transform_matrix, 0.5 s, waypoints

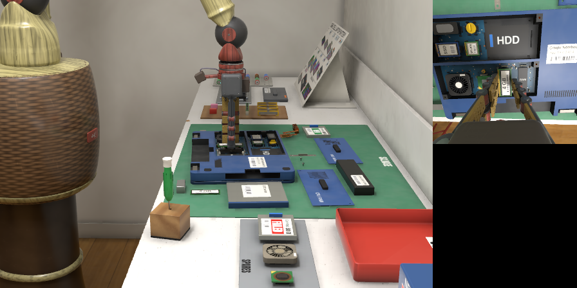R 574 51 52, -1 0 -100, 27 -96 0, 29. Base. Camera 939 -1522 511, -24 93 -28, 97 25 -1
matrix: 0.963 0.269 -0.005 0.574 0.269 -0.963 0.001 0.051 -0.005 -0.002 -1.000 0.052; gripper: 0.029
base: 0.000 0.000 0.000

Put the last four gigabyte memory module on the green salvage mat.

matrix: 0.963 0.269 -0.004 0.568 0.269 -0.963 0.001 0.064 -0.004 -0.002 -1.000 0.069; gripper: 0.020
